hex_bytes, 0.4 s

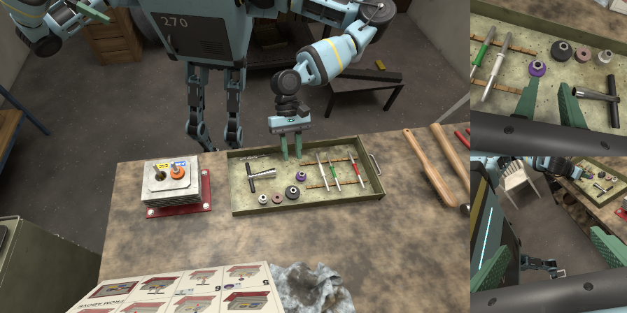R -333 338 702, 83 55 -9, -21 16 -96, 110. L 134 652 417, 10 72 -69, -99 0 -15, 28. Base. Camera 720, -4 84 54, 100 5 0

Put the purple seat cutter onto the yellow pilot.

8008008008008008000008DE728A009708086A3BFD800800800
